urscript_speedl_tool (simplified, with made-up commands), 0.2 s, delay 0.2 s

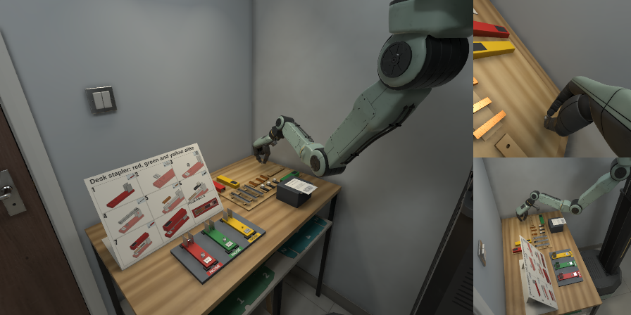R 127 537 1165, 9 98 16, -83 -2 56, 0, tips 19 43 149, 22 69 151, 8 53 81, -13 50 72. Base. Camera 1383, -1 41 91, 100 2 0

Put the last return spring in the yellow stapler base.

speedl(in_tool([0.249, -0.051, -0.067, -0.11, 0.01, -0.74]), a=5)
rq_move(254)
set_thumb([0.000, 0.000, 0.000])
set_index([0.000, 0.000, 0.000])
set_middle([0.000, 0.000, -0.005])
set_ring([0.000, 0.000, 0.000])
set_base([0.000, 0.000, 0.00])
